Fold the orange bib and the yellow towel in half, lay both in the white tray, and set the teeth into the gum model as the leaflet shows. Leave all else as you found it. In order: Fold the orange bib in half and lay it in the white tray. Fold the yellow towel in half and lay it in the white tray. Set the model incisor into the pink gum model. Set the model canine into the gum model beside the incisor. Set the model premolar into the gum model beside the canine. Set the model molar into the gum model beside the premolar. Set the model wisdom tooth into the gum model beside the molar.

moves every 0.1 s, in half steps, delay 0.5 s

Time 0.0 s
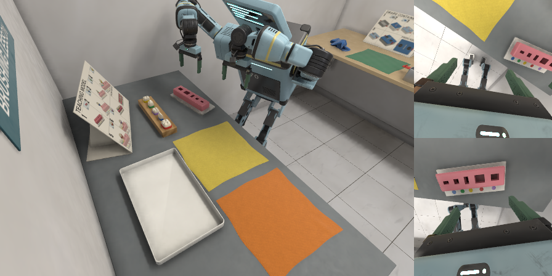C544 R482646529500600501419500559110e472584605 L537636479501600500420500559110e606593447

hold
B502502500
B508506502
B517511503
B525517505
B532523506
B538527507
B543531508
B548534509
B551536509
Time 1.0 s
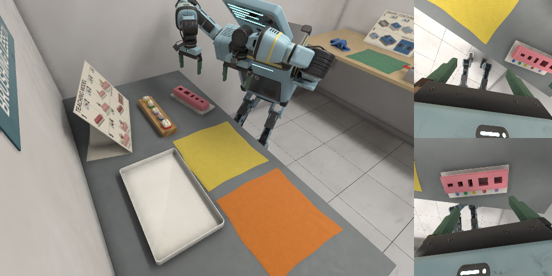C544 R482646521500600501419500559110e471584597 L537636471501600500419501559110e606593440

B551536509
B550536509
B549535509
B547533509
B543530508
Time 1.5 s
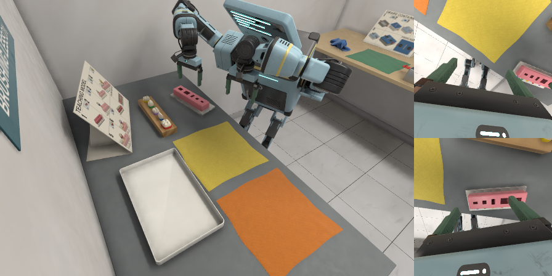C544 R483646488500600501417500556110e470584563 L540636439500600500417500556110e610593411

B537526507
B531522506
B523517505
B516511503
B508505501
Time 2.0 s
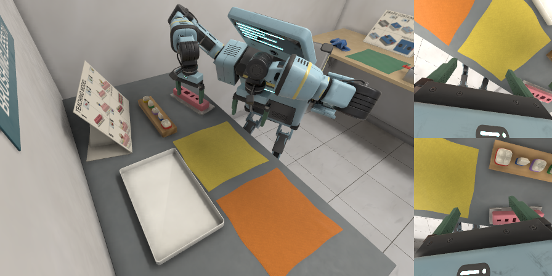C544 R485646452500600501415499553110e470584527 L544637405500600500415500553110e615593379

hold
hold
hold
hold
hold
